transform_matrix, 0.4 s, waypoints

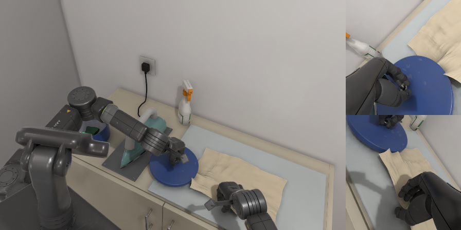R 466 -241 15, 0 0 -100, 76 65 -1, 21, tips 15 29 124, 21 66 126, 4 65 126, -12 65 122, -28 67 109. L 498 -14 47, -1 -1 -100, -100 0 1, 9, tips 16 -35 125, 22 -56 126, 4 -62 124, -13 -53 122, -27 -56 109. Camera -12 -327 836, 62 41 -68, 58 -81 4
right matrix: -0.648 0.762 -0.004 0.466 0.762 0.648 -0.004 -0.241 0.000 -0.006 -1.000 0.015; gripper: 0.021; thumb: 0.015 0.029 0.124; index: 0.021 0.066 0.126; middle: 0.004 0.065 0.126; ring: -0.012 0.065 0.122; little: -0.028 0.067 0.109
left matrix: -0.003 -1.000 -0.006 0.498 -1.000 0.003 -0.006 -0.014 0.006 0.006 -1.000 0.047; gripper: 0.009; thumb: 0.016 -0.035 0.125; index: 0.022 -0.056 0.126; middle: 0.004 -0.062 0.124; ring: -0.013 -0.053 0.122; little: -0.027 -0.056 0.109

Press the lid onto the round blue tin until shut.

right matrix: -0.644 0.764 -0.016 0.466 0.765 0.644 -0.013 -0.242 0.000 -0.021 -1.000 0.012; gripper: 0.019; index: 0.021 0.062 0.124; middle: 0.004 0.064 0.125
left matrix: 0.001 -1.000 -0.005 0.498 -1.000 -0.001 -0.001 -0.014 0.001 0.005 -1.000 0.047; gripper: 0.000; thumb: 0.017 -0.055 0.118; index: 0.021 -0.046 0.123; middle: 0.005 -0.053 0.121
